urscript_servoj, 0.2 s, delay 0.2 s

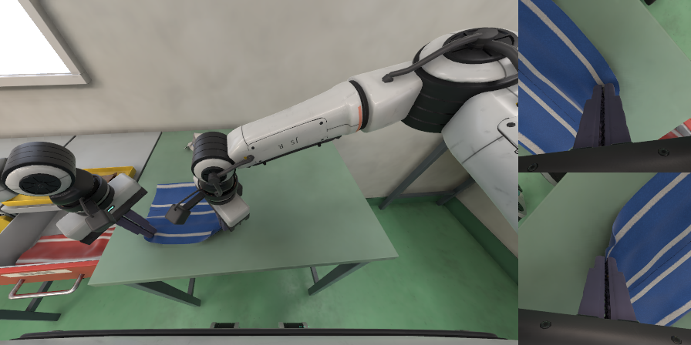R joints 103 -1 -108 100 -84 65 -34, 355 90 878, 6 9 -99, 74 67 11, 3. L joints 93 78 -102 134 83 -77 -66, 336 287 878, 7 -8 -99, -85 52 -10, 2. Torso joints 347. Base. Head 0 48. Camera 148 0 1314, 67 0 -74, 0 -100 0
servoj([1.7993, -0.0195, -1.8913, 1.7387, -1.4664, 1.1385, -0.5884]) # right
rq_move(250) # right
servoj([1.6273, 1.3665, -1.7776, 2.3306, 1.4556, -1.3490, -1.1504]) # left
rq_move(250) # left
set_torso([0.347])
set_base([0.000, 0.000, 0.0000])
set_head([-0.0008, 0.8391])

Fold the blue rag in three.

servoj([1.8044, 0.1155, -1.8669, 1.8335, -1.5227, 1.0279, -0.3880]) # right
rq_move(255) # right
servoj([1.6344, 1.4844, -1.7292, 2.2827, 1.5875, -1.2512, -1.1237]) # left
rq_move(246) # left
